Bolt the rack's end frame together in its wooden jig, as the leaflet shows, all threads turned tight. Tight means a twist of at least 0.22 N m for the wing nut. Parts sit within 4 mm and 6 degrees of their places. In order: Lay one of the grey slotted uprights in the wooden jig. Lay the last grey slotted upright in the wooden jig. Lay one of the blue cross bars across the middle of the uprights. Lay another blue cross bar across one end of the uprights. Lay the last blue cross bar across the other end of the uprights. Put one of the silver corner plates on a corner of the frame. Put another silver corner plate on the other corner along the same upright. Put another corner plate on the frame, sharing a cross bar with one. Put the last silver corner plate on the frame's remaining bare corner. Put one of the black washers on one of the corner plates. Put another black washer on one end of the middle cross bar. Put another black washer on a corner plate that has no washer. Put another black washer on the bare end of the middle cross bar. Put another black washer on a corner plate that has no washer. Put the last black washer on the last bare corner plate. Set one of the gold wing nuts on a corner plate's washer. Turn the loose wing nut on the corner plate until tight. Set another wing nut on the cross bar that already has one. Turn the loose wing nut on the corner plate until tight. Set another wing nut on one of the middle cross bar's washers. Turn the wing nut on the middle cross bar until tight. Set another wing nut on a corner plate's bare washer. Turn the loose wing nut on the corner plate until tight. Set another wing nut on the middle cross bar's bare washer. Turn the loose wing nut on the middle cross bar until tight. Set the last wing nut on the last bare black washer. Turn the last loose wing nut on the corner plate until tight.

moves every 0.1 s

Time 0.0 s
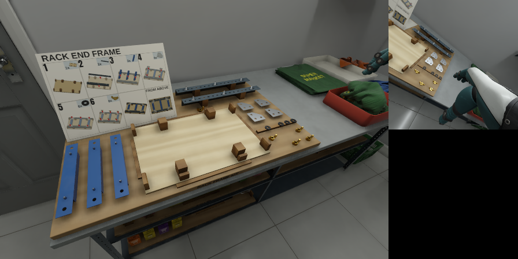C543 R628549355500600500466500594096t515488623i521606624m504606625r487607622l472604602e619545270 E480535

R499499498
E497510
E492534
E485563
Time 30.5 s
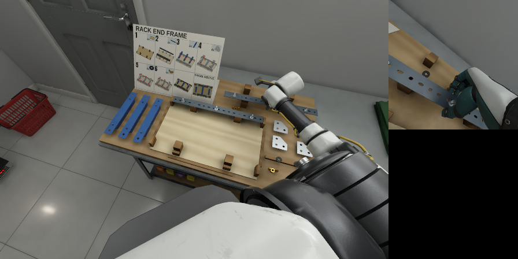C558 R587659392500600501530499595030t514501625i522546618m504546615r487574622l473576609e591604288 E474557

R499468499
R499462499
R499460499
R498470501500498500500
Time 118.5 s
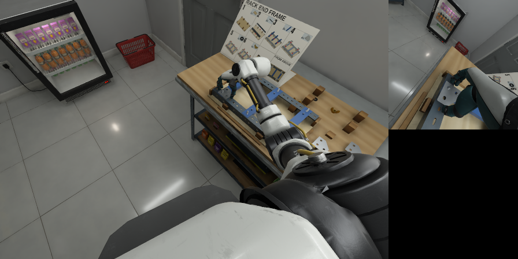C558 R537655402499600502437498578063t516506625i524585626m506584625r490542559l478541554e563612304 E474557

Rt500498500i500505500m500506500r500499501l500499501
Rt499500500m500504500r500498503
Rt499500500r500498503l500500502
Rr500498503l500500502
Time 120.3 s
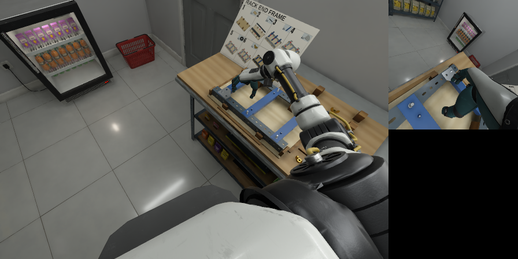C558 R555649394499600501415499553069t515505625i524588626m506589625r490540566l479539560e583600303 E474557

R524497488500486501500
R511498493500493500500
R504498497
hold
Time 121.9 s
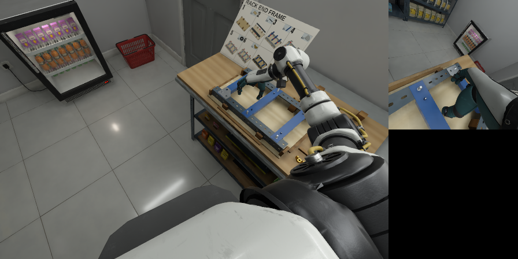C558 R562649391498600501409498541069t515505625i524588626m506589625r490540566l479539560e586596304 E474557

B492489478
B488482466
B484477456
B481473447
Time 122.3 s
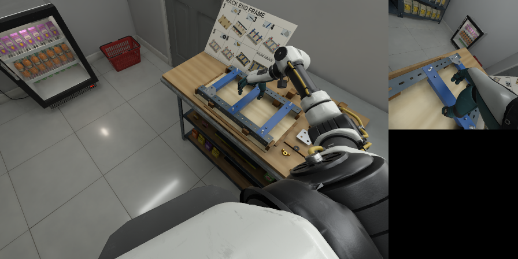C558 R563649391499600501409498541069t515505625i524588626m506589625r490540566l479539560e591596301 E474557

B479471441
B477469437
B476468436
B476468436
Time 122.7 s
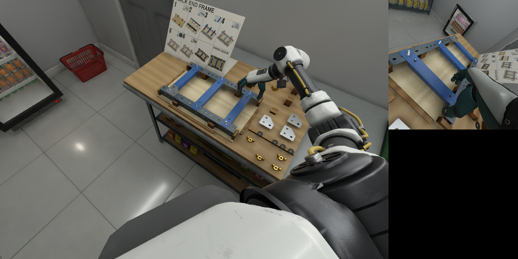C558 R562649391498600501409498541069t515505625i524588626m506589625r490540566l479539560e587596303 E474557

B478470440
B480473444
B484477453
B487481463
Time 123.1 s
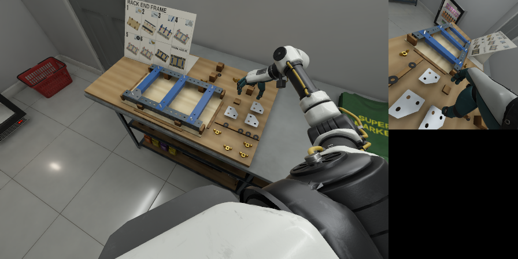C558 R561649391498600501409498541069t515505625i524588626m506589625r490540566l479539560e585596304 E474557

B491486474
B495493487
hold
hold
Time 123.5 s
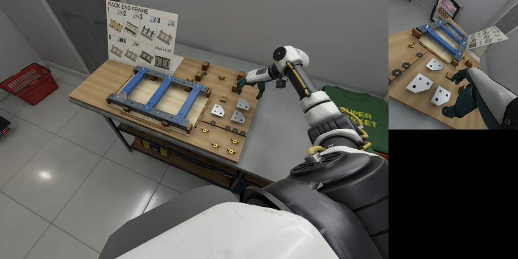C558 R561649391498600501409498541069t515505625i524588626m506589625r490540566l479539560e585596304 E474557

hold
hold
hold
hold
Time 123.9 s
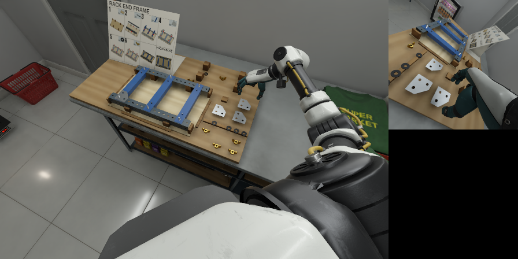C558 R562649391498600501409498541069t515505625i524588626m506589625r490540566l479539560e587596304 E474557

hold
hold
R498507499
R498516500
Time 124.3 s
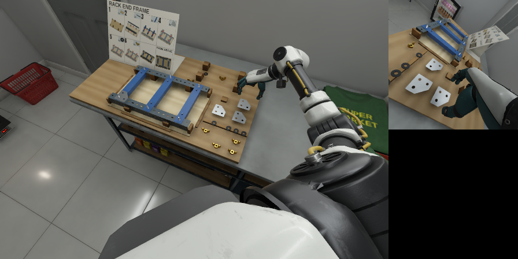C558 R562649391498600501409498541069t515505625i524588626m506589625r490540566l479539560e586597304 E474557

R498525501
R498526501
R498518500
R499506499
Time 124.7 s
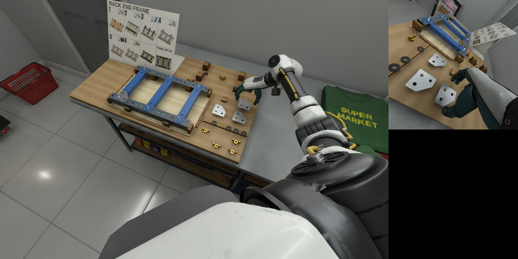C558 R561660392498600500409498541069t515505625i524588626m506589625r490540566l479539560e580600305 E474557

hold
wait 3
R500498499
hold
hold
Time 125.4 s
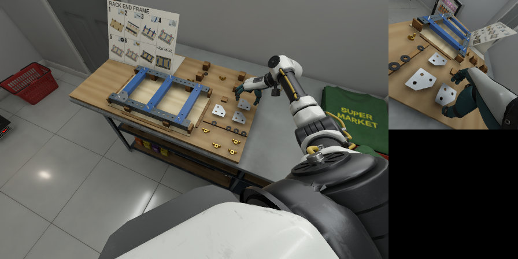C558 R561660392498600501409498541069t515505625i524588626m506589625r490540566l479539560e580600305 E474557

hold
R499507498
R499515498
R499519499
R499514500
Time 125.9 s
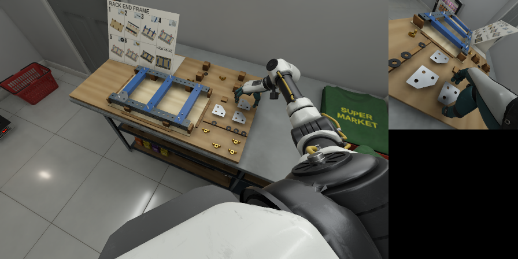C558 R561665392498600501409498541069t515505625i524588626m506589625r490540566l479539560e577602306 E474557

R499508499
hold
hold
hold
Rt500504500i500497500m500495500
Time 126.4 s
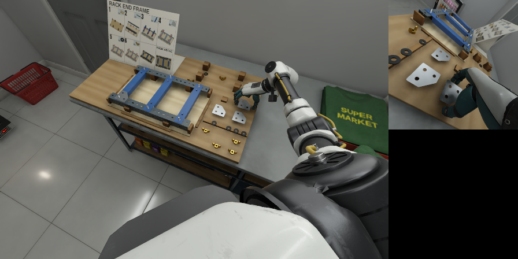C558 R561667392498600501409498541069t515505625i524588626m506589625r490540566l479539560e576602307 E474557

Rt500509500
Rt500503500i500497500m500495500
Rt500503500i500496500m500495500
Rt499498500m500499500
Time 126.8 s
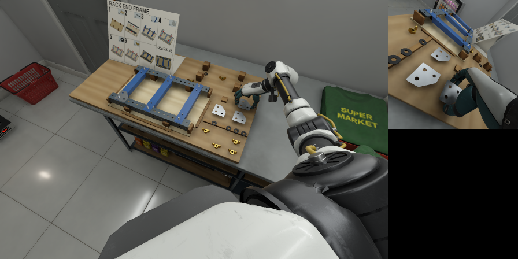C558 R561667392498600501409498541059t515510625i524584626m506583625r490540566l479539560e576602307 E474557

Ri500496500m500501500
Rt500503500i500500499m500498500r500500499l500500499
Rt500506500i500499500m500497500r500500497l500500497
hold
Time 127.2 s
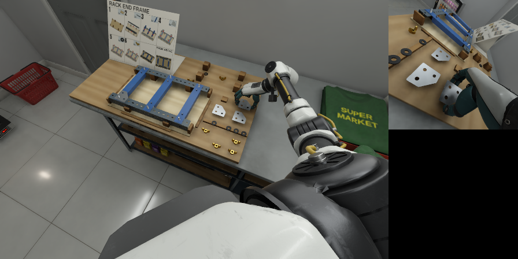C558 R561667392498600501409498541058t515510625i524583625m506582625r490540565l479539559e576602307 E474557

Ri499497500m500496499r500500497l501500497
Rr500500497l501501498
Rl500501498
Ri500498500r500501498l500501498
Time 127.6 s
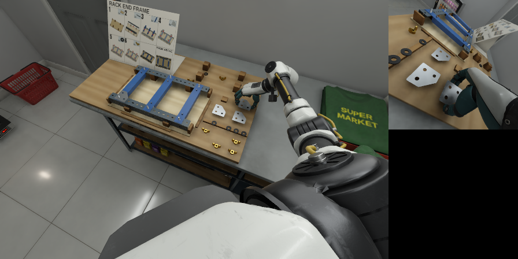C558 R561667392498600501409498541057t515510625i523582625m506582625r490540561l479540555e576602307 E474557

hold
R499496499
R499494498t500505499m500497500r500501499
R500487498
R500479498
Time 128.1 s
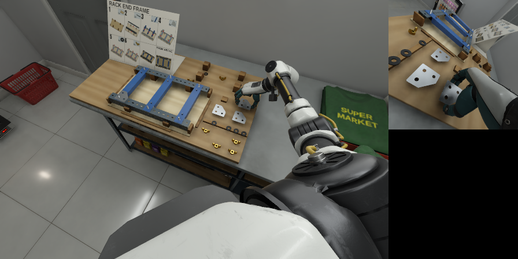C558 R561666392498600501409498541057t515510625i523582625m506582625r490541560l479541554e577602306 E474557

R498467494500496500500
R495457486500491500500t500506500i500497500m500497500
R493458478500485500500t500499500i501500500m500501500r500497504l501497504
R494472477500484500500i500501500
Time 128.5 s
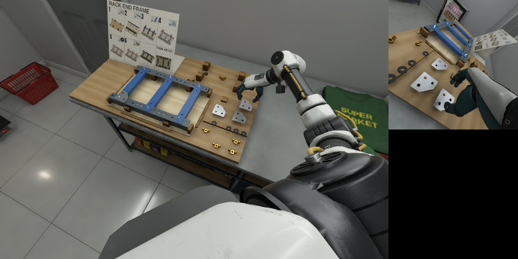C558 R561653389499600501406498534048t515516624i523579625m506578625r490541560l479541554e586597303 E474557

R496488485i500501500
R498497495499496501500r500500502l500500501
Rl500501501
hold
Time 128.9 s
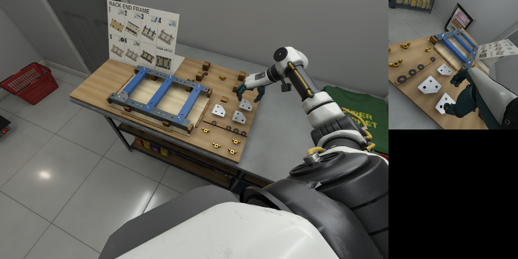C558 R559649384498600500403498522052t515513624i524580625m506580625r491539564l479538558e588596302 E474557

Rr500501501l500501501
R500500499500501500500t500492500i500508500m500509500
R501507502500503500500l500500501
R504516506500507500500r499501501
